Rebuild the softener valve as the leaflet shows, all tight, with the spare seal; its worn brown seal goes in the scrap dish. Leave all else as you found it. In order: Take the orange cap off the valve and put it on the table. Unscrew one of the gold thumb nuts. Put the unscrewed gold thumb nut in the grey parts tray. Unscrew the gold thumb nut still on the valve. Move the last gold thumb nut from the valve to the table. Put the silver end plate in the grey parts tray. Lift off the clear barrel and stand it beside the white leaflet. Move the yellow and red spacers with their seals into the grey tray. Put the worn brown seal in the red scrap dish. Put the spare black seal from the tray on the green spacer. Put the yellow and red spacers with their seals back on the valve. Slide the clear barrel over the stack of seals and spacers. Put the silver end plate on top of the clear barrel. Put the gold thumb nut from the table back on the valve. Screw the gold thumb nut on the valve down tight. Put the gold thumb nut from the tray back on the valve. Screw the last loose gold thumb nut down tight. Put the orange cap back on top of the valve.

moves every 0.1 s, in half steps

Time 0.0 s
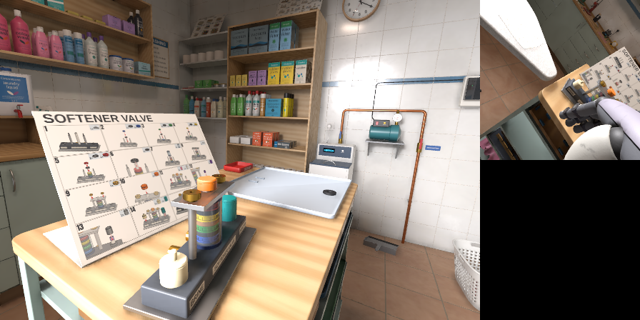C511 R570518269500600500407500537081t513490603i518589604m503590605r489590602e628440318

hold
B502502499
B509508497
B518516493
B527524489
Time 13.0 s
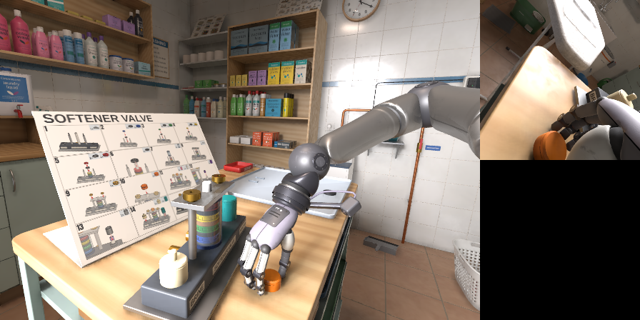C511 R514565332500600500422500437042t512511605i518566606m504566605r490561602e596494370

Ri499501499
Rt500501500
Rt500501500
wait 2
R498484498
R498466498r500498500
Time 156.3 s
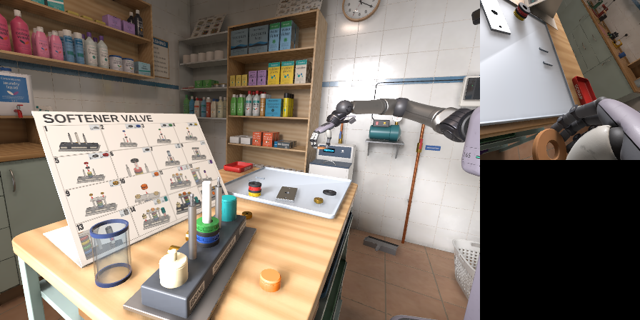C511 R594536516500600500400500491037t513513605i518563605m503563605r489557602e690489533

B487466508
B489471507
B491475507
B493480506
B495485504
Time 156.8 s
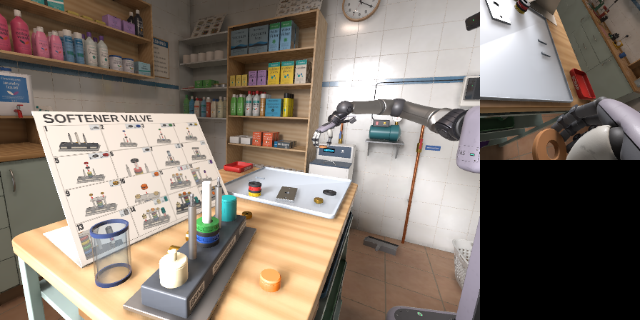C511 R599536526500600500401500489037t513513605i518563605m503563605r489557602e694489546

B497491502
hold
B500495505
B502488514
B504478526
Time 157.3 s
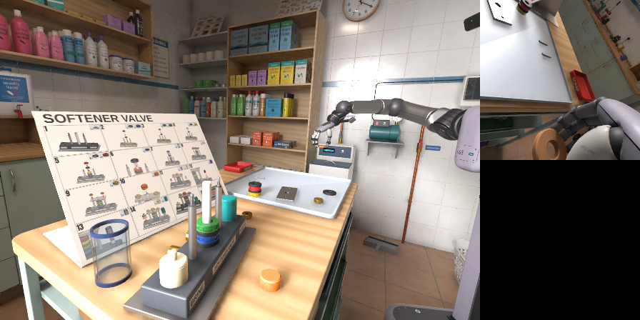C511 R598535526500600501401500486037t513513605i518563605m503563605r489557602e693489549

B507467537
B509457548
B511449558
B512443566
B514438572
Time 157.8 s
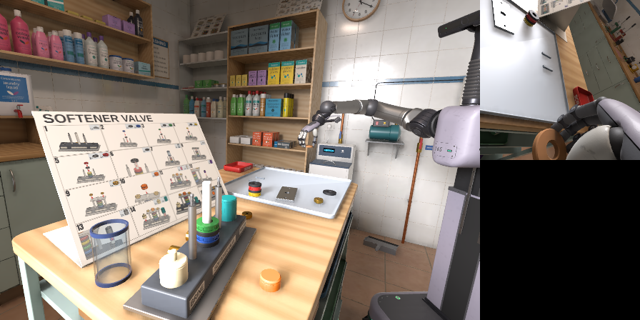C511 R580536526500600500406500467037t513513605i518563605m503563605r489557602e672489565

B516434577
B517431580
B517430582
B516431581
B515434577
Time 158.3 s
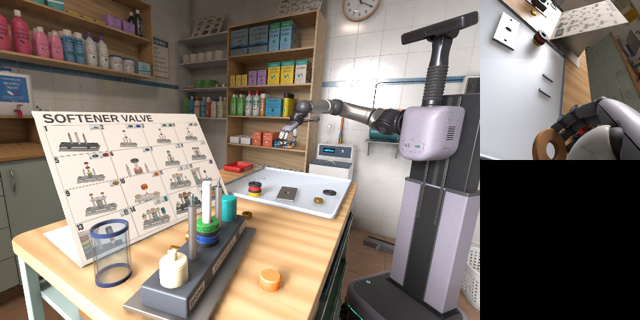C511 R555536517500600500419500441037t513513605i518563605m503563605r489557602e632489581

B514438572
B513443566
B512450559
B509458549
B507467538
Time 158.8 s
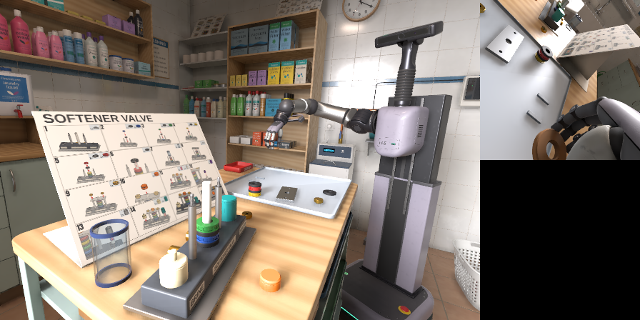C511 R539536506500600500433500425037t513513605i518563605m503563605r489557602e599489585

B504477527
B502487515
hold
hold
hold
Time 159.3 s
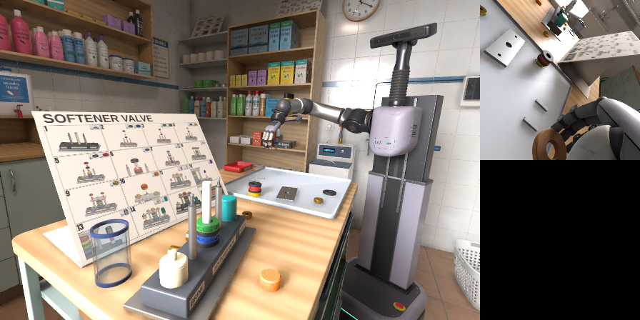C511 R537536504500600500436500423037t513513605i518563605m503563605r489557602e591489585

hold
hold
R502488500
R502472500
R493452507
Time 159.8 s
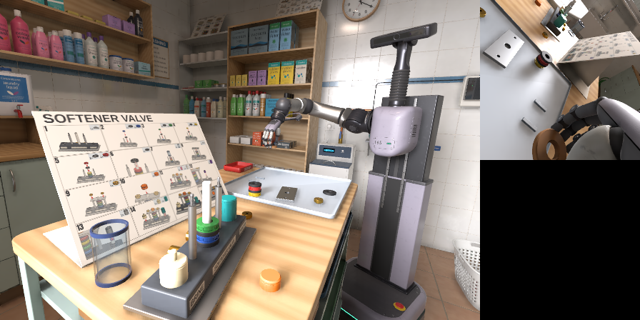C511 R537533504500600500436500423037t513513605i518563605m503563605r489557602e591488585

R477440516
R457448534
R436466548
R415496564
R402524575
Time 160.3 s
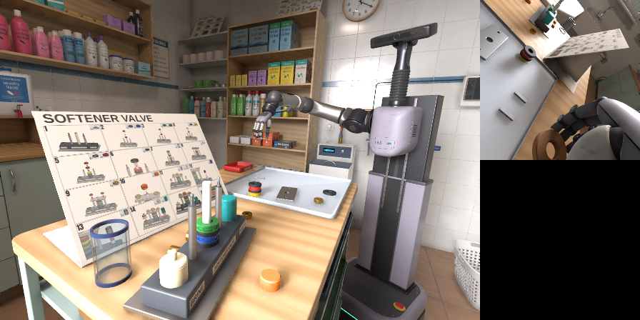C511 R525527513500600500436500423037t513513605i518563605m503563605r489557602e591487584

R397554579
R399576579
R412590568
R431592556
R455578536
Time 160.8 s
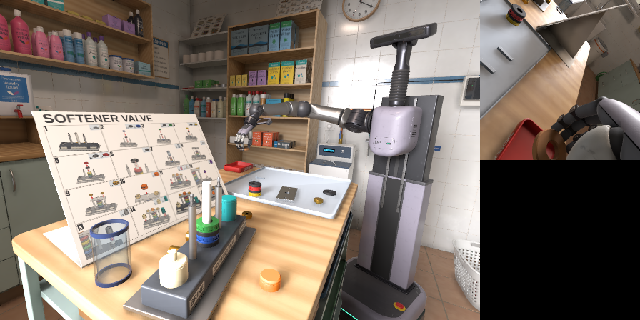C511 R506543528500600500436500423037t513513605i518563605m503563605r489557602e587492579

R474558522
R489532509
hold
hold
hold
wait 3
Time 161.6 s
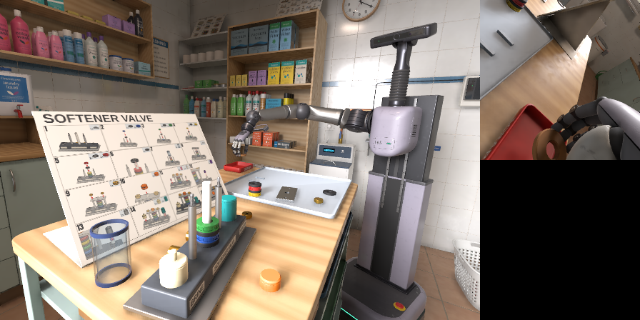C511 R503549529500600500436500423037t513513605i518563605m503563605r489557602e585496576

hold
R504496500
hold
hold
R504498498
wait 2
R502488500
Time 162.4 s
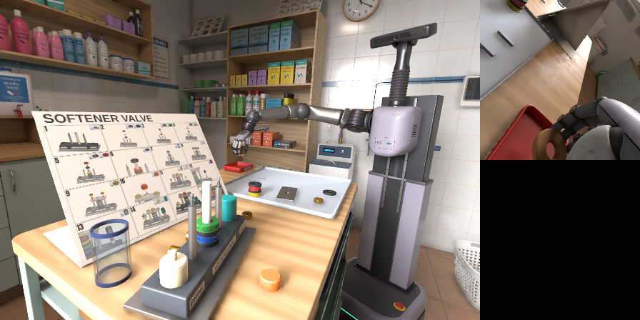C511 R504549529500600500436500423037t513513605i518563605m503563605r489557602e585495576

R502482500
R503490494
R503510490
R503542488
R503568492e491528493
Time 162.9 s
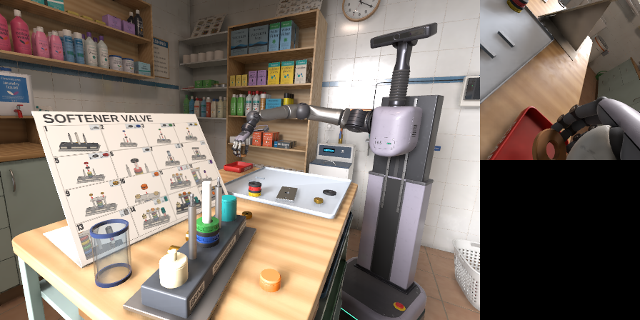C511 R504551528500600500436500423037t513513605i518563605m503563605r489557602e585495576

R502578496e493536495
R502572500
R502556500
R502538500500500500500t499507499i500496499m500497499
R504520500t500502500i500499500m500499500
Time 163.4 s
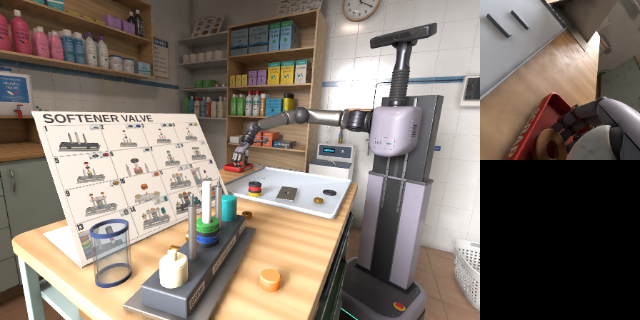C511 R504564528500600500436500423038t512513605i518563605m503563605r489557602e583501574

Rt500499500i500501500m500501500r500501500
Rt501498500i500502500m500502500r500503500
Rt500497500i500504500m500504500r500504500
R502498500t500496500i500505500m500505500r500505500
Rt500494500i500508500m500508500r500514500
